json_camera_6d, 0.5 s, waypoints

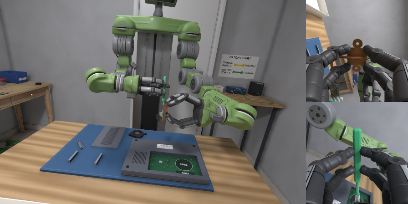R 36 -52 622, 98 12 12, 14 -14 -98, 6, tips 18 -10 146, 18 12 146, -18 11 146, -18 -11 145. L 52 23 494, -99 -11 -13, 12 -99 -9, 19, tips 18 16 145, 18 -19 146, -18 -19 147, -18 19 146. Base. Camera 426, 7 -95 -31
{"right": {"position": [0.036, -0.052, 0.622], "rotation": [0.100, -0.982, 0.159, 0.142, -0.145, -0.979], "gripper": 0.006, "thumb": [0.018, -0.010, 0.146], "index": [0.018, 0.012, 0.146], "middle": [-0.018, 0.011, 0.146], "ring": [-0.018, -0.011, 0.145]}, "left": {"position": [0.052, 0.023, 0.494], "rotation": [0.116, 0.104, -0.988, 0.120, -0.989, -0.090], "gripper": 0.019, "thumb": [0.018, 0.016, 0.145], "index": [0.018, -0.019, 0.146], "middle": [-0.018, -0.019, 0.147], "ring": [-0.018, 0.019, 0.146]}, "base": [0.000, 0.000, 0.000]}

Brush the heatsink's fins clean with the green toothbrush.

{"right": {"position": [0.039, -0.048, 0.586], "rotation": [0.101, -0.982, 0.157, 0.147, -0.141, -0.979], "gripper": 0.000, "thumb": [0.018, 0.016, 0.131], "index": [0.018, -0.026, 0.120], "middle": [-0.018, -0.025, 0.123], "ring": [-0.018, 0.024, 0.123]}, "left": {"position": [0.052, 0.024, 0.493], "rotation": [0.113, 0.105, -0.988, 0.118, -0.989, -0.092], "gripper": 0.005, "thumb": [0.018, -0.013, 0.129], "index": [0.018, 0.025, 0.119], "middle": [-0.018, 0.024, 0.119], "ring": [-0.018, -0.024, 0.119]}, "base": [0.000, 0.000, 0.000]}
